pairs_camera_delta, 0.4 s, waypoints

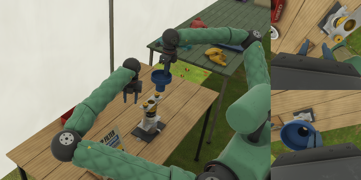R 171 -98 1513, -3 80 60, 58 -47 66, 3. L -26 56 1451, -4 81 59, 99 10 -8, 44. Base. Camera 1169, 4 -81 -59

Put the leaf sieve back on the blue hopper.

R: position x=-47 y=+37 z=-17 rotation rx=-0.1 ry=-0.2 rz=+0.2 grip=-3 | L: position x=-93 y=+40 z=+8 rotation rx=+0.2 ry=-10.5 rz=-7.4 grip=-3 | base forward=+0 left=+0 turn_left=+0.0
